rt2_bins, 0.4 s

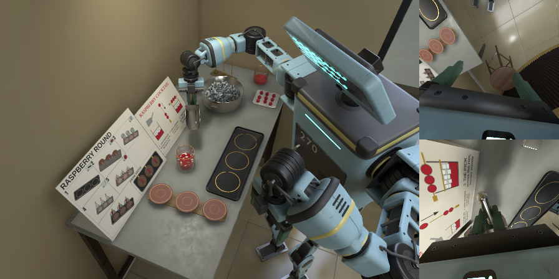R 334 -552 1020, 9 22 -97, -93 37 0, 15. L 439 180 1248, 0 0 -100, 1 100 0, 110. Base. Camera 748 464 1970, -30 -61 -74, -90 44 1

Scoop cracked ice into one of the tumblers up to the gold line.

0 64 86 129 131 126 115 255 128 128 128 128 128 128 0 128 128 128
